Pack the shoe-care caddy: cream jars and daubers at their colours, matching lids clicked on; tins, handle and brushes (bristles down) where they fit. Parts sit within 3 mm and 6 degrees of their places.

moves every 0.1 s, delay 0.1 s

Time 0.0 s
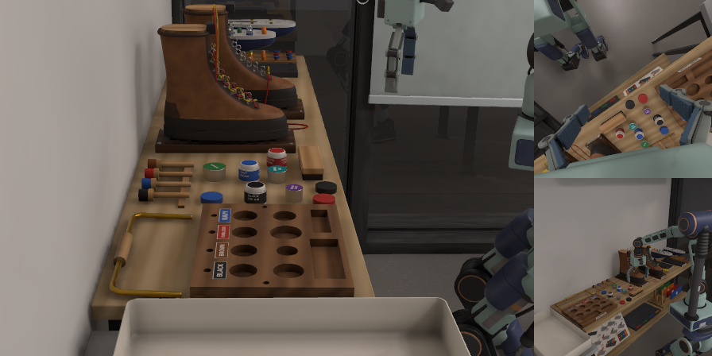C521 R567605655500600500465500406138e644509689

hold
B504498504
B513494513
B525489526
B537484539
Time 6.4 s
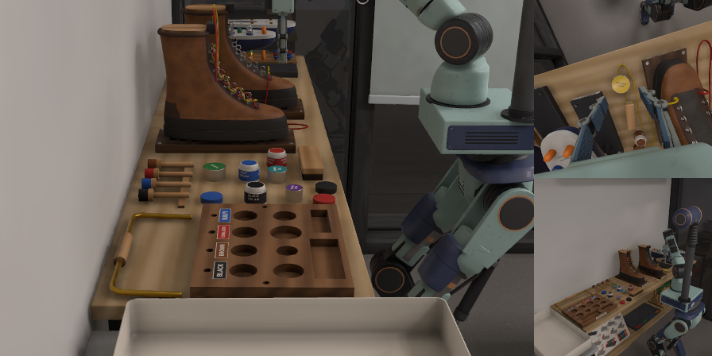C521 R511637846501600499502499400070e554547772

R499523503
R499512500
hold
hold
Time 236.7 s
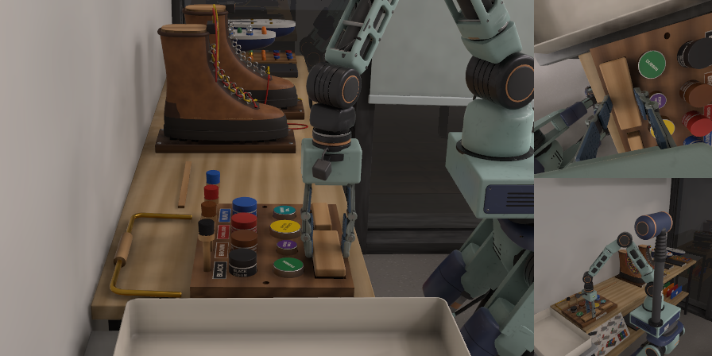C521 R528655574500600500400500497049e570522618

hold
hold
R500501500500500500510
R500499500
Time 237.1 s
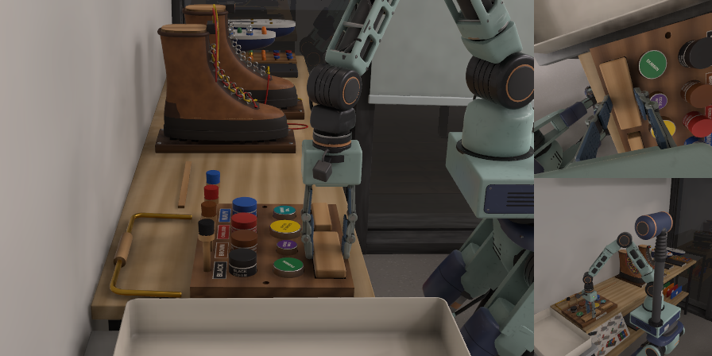C521 R528655574500600500400500497049e570522618

R500493500
R500486500
R497474500
R493464501
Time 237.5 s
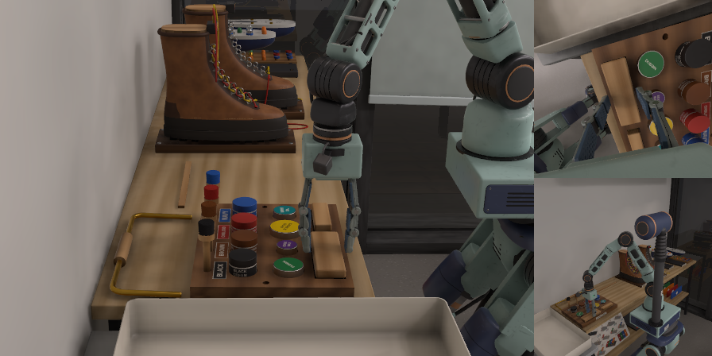C521 R528651574500600500400500497059e571521619

R483461503500500501500e510492514
R470464505500500502500
R460472507500500502500
R455481507500500503469
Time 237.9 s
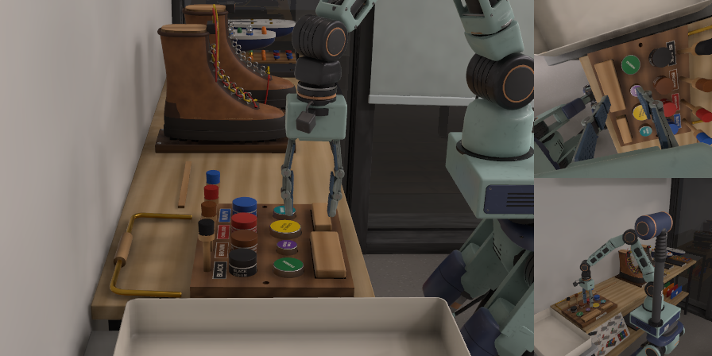C521 R518635575498600500400498497059e576517624

R451487508500500504500
R450491508500500504500
R450494508500500504500
R450497508500500504500
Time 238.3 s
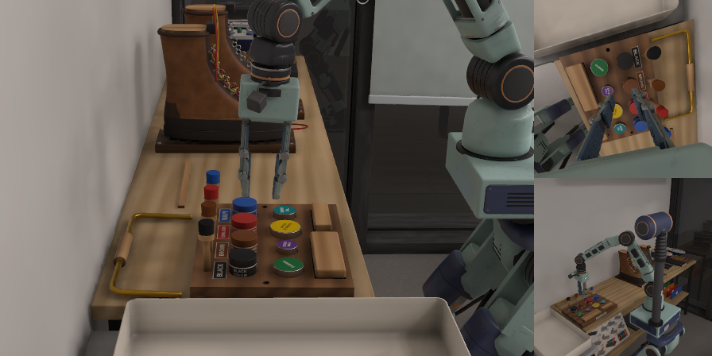C521 R497629579493600500400493497032e569521624

R450499509500500504500
R450501509500500504500
R450503508500499504500
R450506508500499504500e472526501
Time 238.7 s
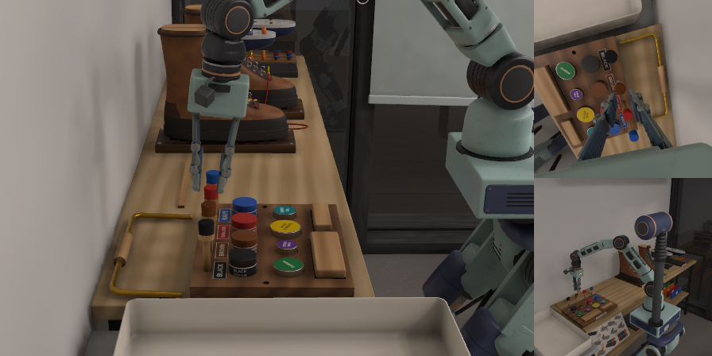C521 R474629582488599500401488497028e557530623

R451509508499500505500
R452513508499500505500
R453519506500500504500
R457526506500500504500
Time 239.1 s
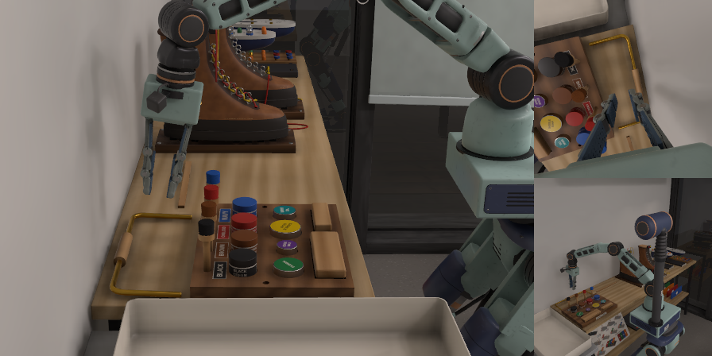C521 R453633586483599499402483497028e544543622

R467532505
R479533503500500503500
R489527500
R496517499
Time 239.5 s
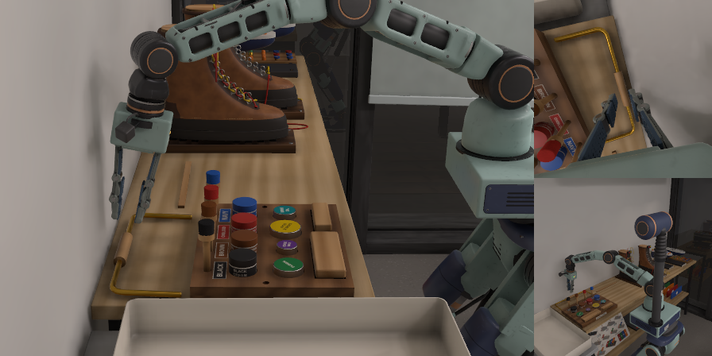C521 R440647588480598500402480496028e535559620

R499507500
hold
hold
R500506499
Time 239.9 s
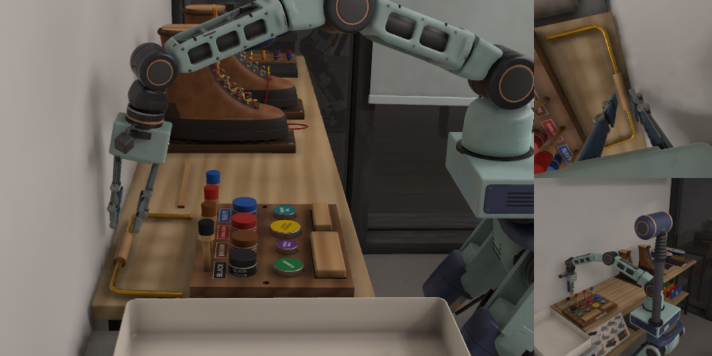C521 R440650588479598500402479497028e534561619

R499514498
R498520497
R497523498
R498521500
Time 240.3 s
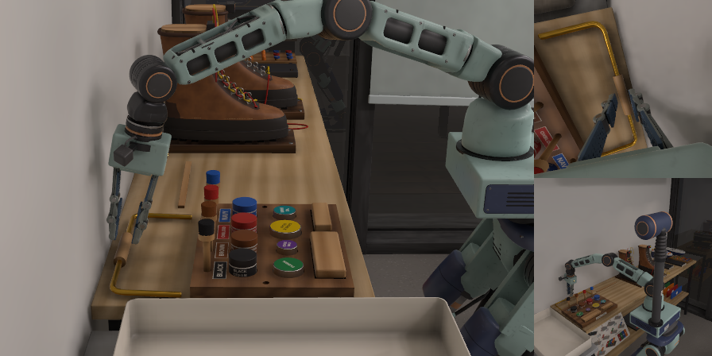C521 R439657587479598500402479497028e533564619

R498516500
R499507500
R500503500
hold
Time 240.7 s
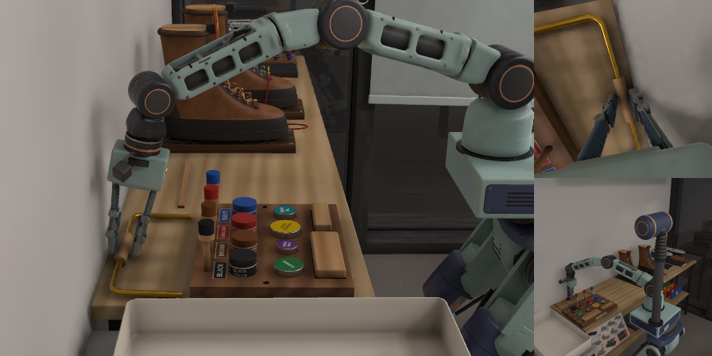C521 R439662587479598500402479496028e531568618

R500500500500500500481
hold
hold
hold
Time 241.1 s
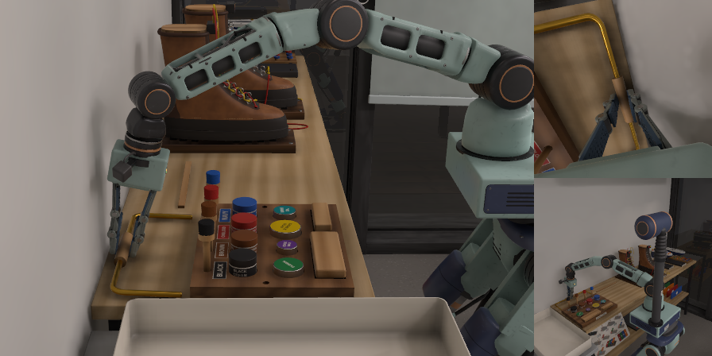C521 R439662587479598500402479497021e531568618

hold
hold
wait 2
R501494500
R502486500
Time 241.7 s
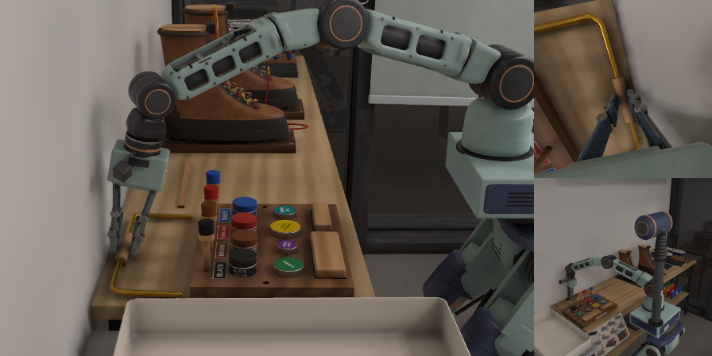C521 R439662587479598500402479496021e531568618

R502472500
R503461500
R503453500498499502500e510473509
R504452500496499504500e515465515
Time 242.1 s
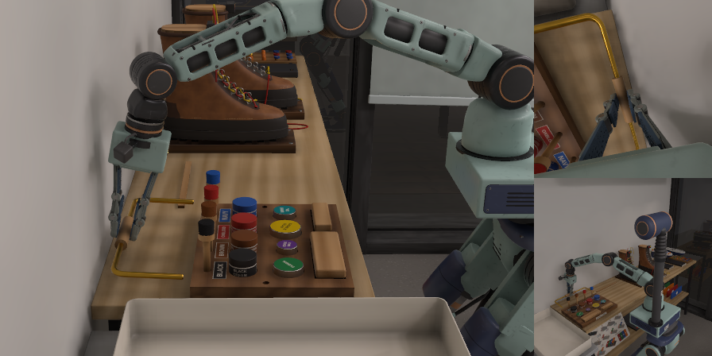C521 R440651587479598500402479497021e534562619

R508457501494498509500
R512468500491497512500
R515479499490497514500
R515489499491497514500
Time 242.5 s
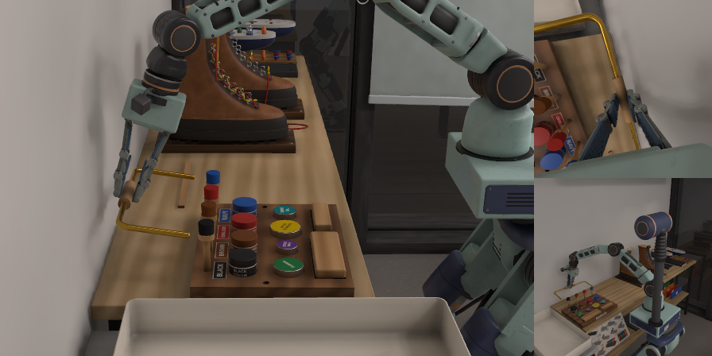C521 R443634587467594489406466496021e544542627

R515496499492496514500
R514498499492495514500
R513499500493496515500
R513499500494496516500
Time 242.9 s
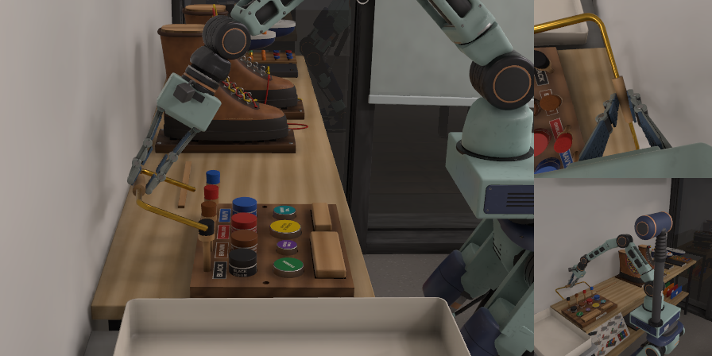C521 R449631586448581475416445497021e555529635

R512499499495496516500
R510499499496496516500
R509499499498498517500
R508499499499499517500e504499477
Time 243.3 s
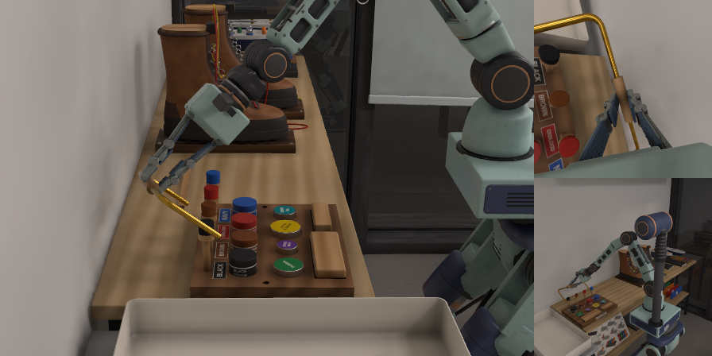C521 R455630586431564465433426497021e560525637

R507498499500501518500e500503476
R506497500500502518500e495507479
R505498501501504517500
R505499500502505517500
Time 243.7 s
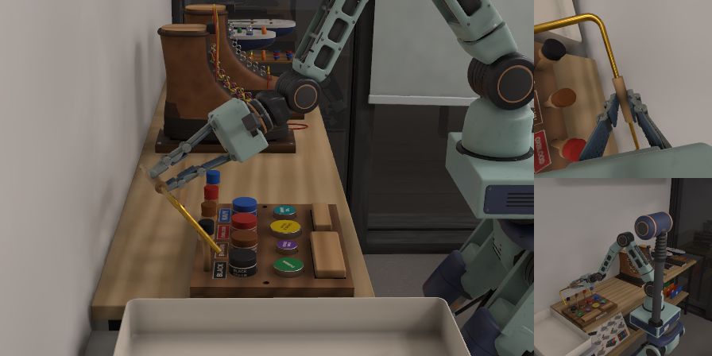C521 R458630586417543465455411498021e561526628

R504498500502507517500
R503498500501508516500
R504498500501508515500
R504498500501509515500
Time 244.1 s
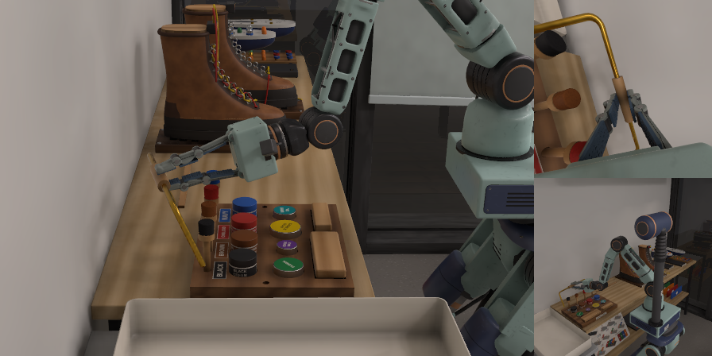C521 R460629586406521475478402499021e555533618

R504498500500509516500
R503499500500509515500
R503499501500509514500
R503498500499508512500
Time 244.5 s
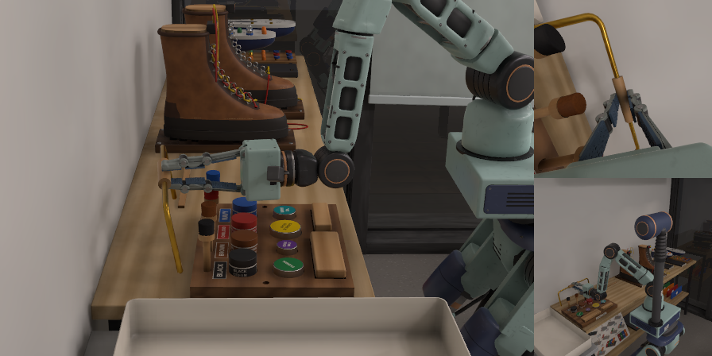C521 R462629587401499488501400499021e549544608

R503499500499506508500
R502499500499504505500
R501499500
R500500500500500501500
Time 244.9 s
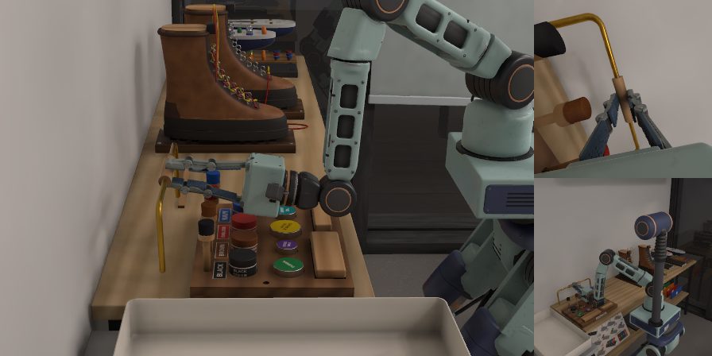C521 R463628587401486498514401500021e546553602

hold
hold
B499500500
B492500500
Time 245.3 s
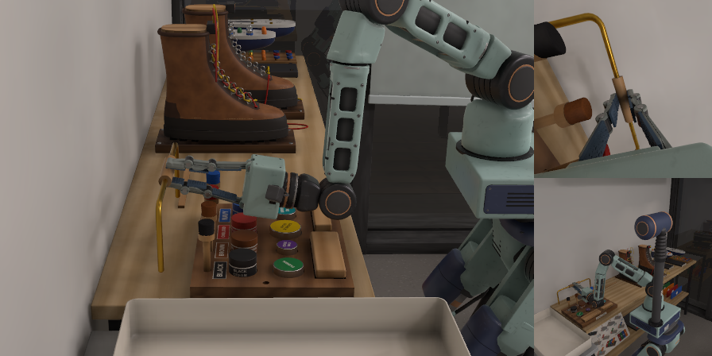C521 R463628587401485498515401500021e545553602

B478500500
B463500500
B452501500
B445501500
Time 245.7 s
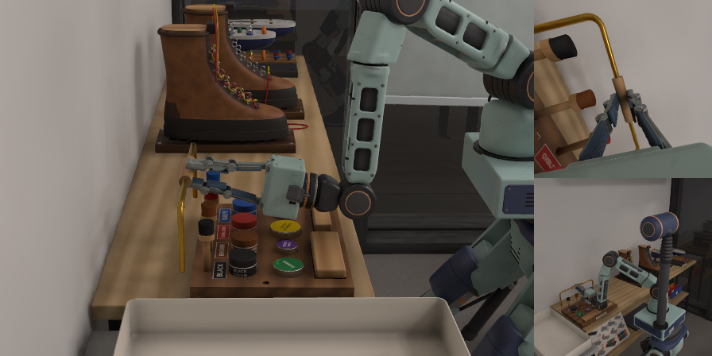C521 R475629587401485498515401500021e554553602

B444501500
B447501500
B455500500
B467500500
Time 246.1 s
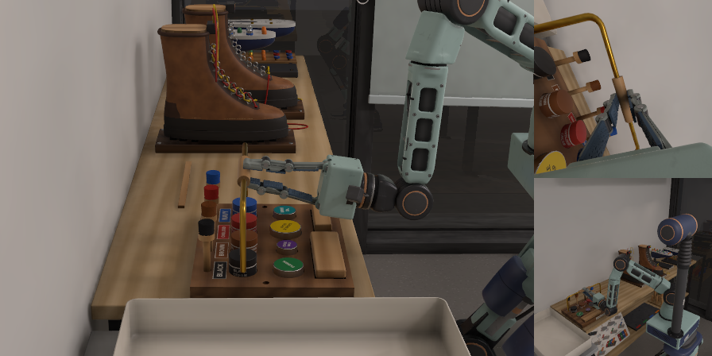C521 R499628587401485498515401500021e578553602

B483500500
hold
hold
hold
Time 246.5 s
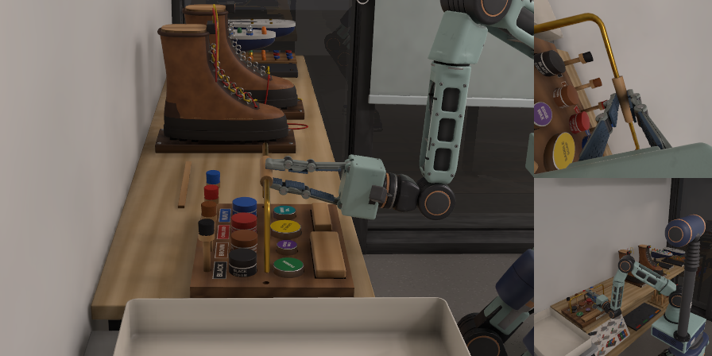C521 R505628587401485498515401500021e588553603

hold
hold
hold
R500501500
R501503500
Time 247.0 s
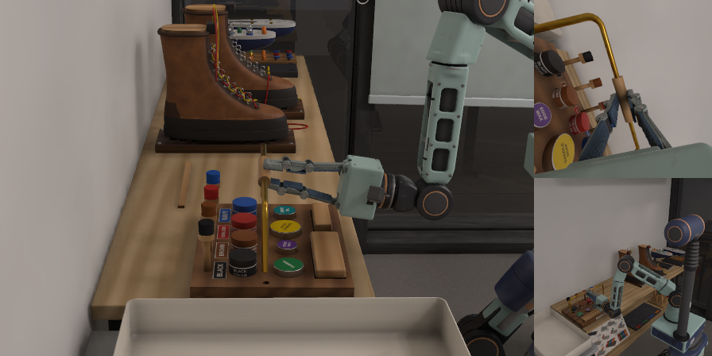C521 R505628587401485498515401500021e587553603

R501504501
R501504501
R501505501
R501505500
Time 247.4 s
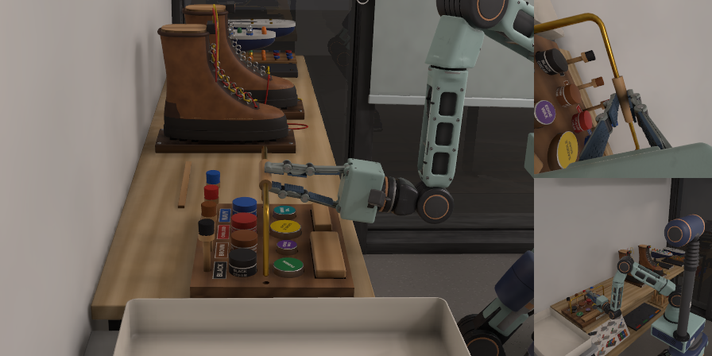C521 R505630588401485498515401500021e587555602

R501505500500500501500
R501505500
R501505500
R501505500
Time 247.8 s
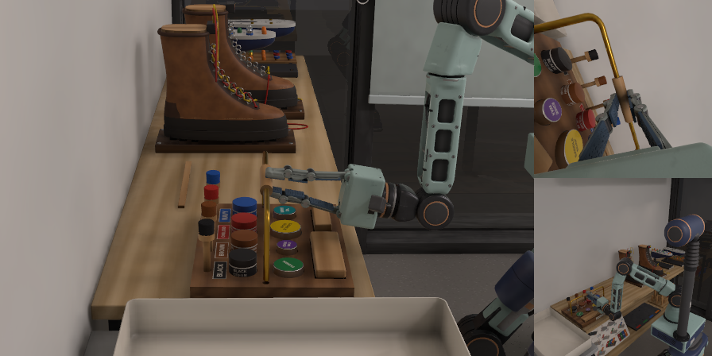C521 R506633588401484498516401500021e585557601

R500506500
R500505500
R500505500
R500505501
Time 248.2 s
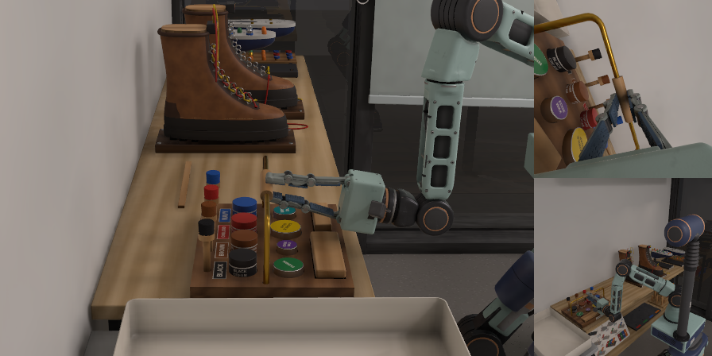C521 R506635588401484498516401500021e584560601

R500505500
R500505500
R501503500
hold
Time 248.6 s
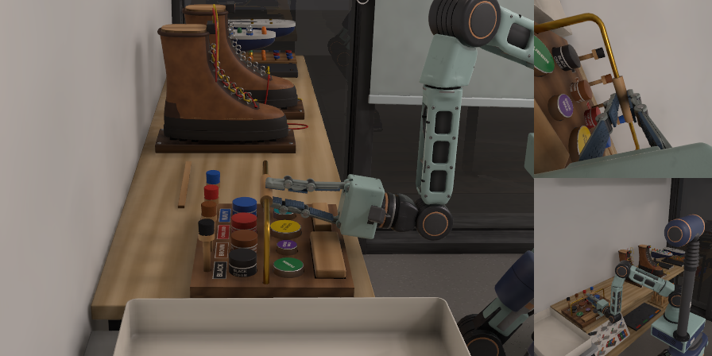C521 R506637588401484498516401500021e584562600

R500501500
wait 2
R500501500500500499522
R501500500
R507500500
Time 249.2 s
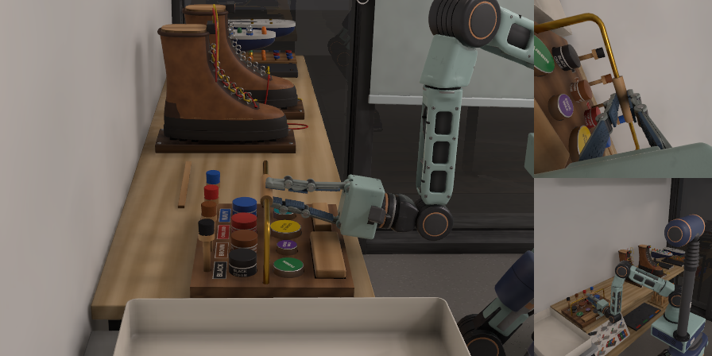C521 R506637588401484498516401500021e584562600

R513497500500500500540
R518490500500500496532
R520483500500500490500
R518476501500500486500
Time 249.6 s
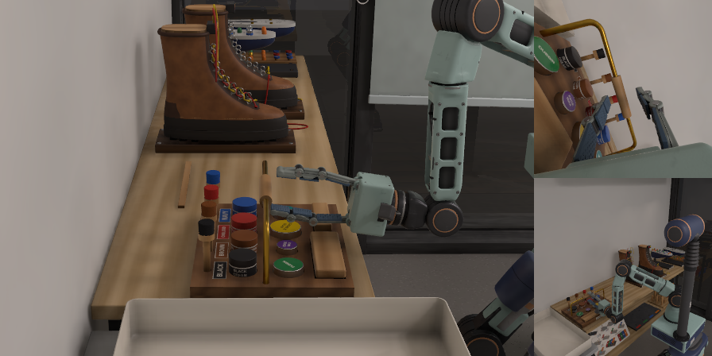C521 R511636588401487498513401499066e586558601

R513473501500501483500
R510473500500501483500
R509476499500500485500
R507483500500500489500
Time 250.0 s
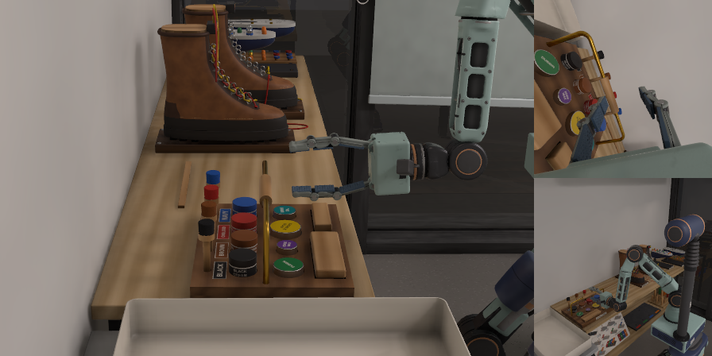C521 R518625588401511499489401499070e600533611

R504490500500500493500
R501496500
hold
R500500500
